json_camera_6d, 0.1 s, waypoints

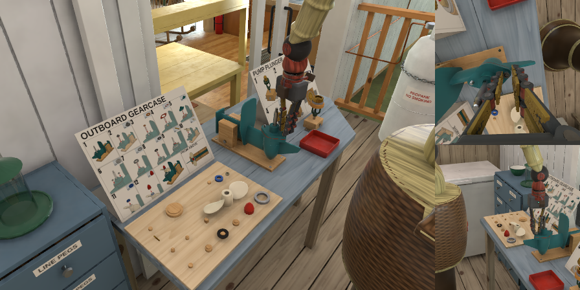R 233 -61 1070, 1 81 59, 58 47 -66, 18. Base. Camera 764, 0 -80 -60
{"arm": {"position": [0.233, -0.061, 1.070], "rotation": [0.811, -0.350, 0.468, 0.585, 0.475, -0.658], "gripper": 0.018}, "base": [0.000, 0.000, 0.000]}

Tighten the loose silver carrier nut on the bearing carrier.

{"arm": {"position": [0.231, -0.055, 1.075], "rotation": [0.299, -0.565, 0.769, 0.954, 0.173, -0.244], "gripper": 0.018}, "base": [0.001, 0.000, 0.000]}
